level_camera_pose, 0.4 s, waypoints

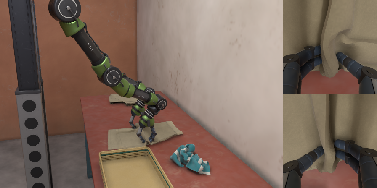R 28 719 1534, 0 100 1, 96 0 28, 19, tips 0 -19 145, 12 17 146, -12 17 146. L -23 718 1717, 0 100 0, -96 0 -28, 21, tips 0 20 146, 12 -18 147, -12 -18 146. Base. Camera 1539, 0 28 96, 100 0 0
R507680634500600501596500528019t500500500i500500500m500500500 L494680679500600500404500472021t500500500i500500500m500500500 B500500500

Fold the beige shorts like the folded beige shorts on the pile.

R507680634500600501596500527040t500489501i500511501m500510501 L494680679499600500404500472038t500510501i500492500m500492501
